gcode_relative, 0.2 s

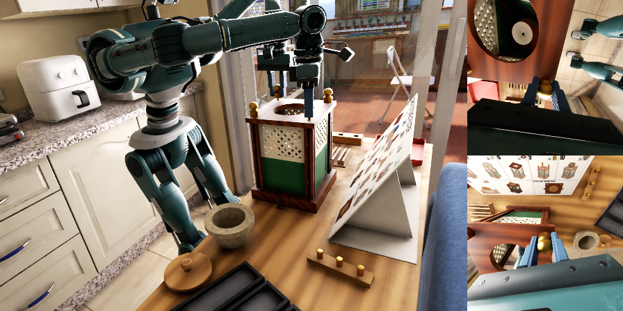R 583 -87 293, -1 0 -100, 26 -97 0, 26. L 425 75 291, -1 1 -100, -100 7 1, 26. Base. Camera 826 -792 536, -52 74 -43, 85 52 -12

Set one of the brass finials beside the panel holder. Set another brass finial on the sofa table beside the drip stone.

T1 G91 G1 X-0.1 Y-7.9 Z24.5 A0.0 B0.1 C-1.5 S0.0
T2 G91 G1 X3.3 Y7.5 Z24.6 A0.0 B0.1 C-1.5 S0.0
